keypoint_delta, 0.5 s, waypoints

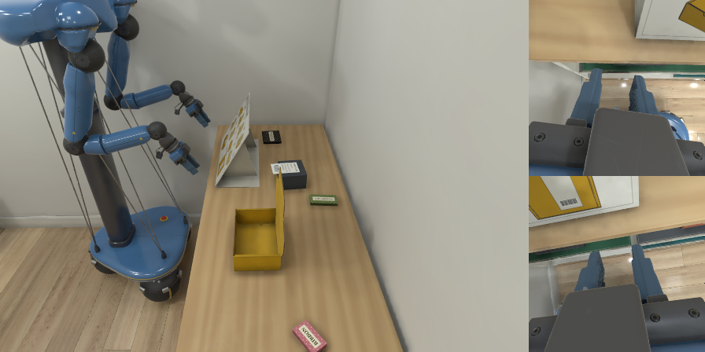R -294 829 1215, 57 82 2, 3 0 -100, 35. L -303 821 1633, 57 82 -7, -13 0 -99, 35. Base. Camera 903, 0 58 81, 100 0 0

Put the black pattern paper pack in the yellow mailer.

R501501500500499500500499500 L672486548492501489501501487 B500500500
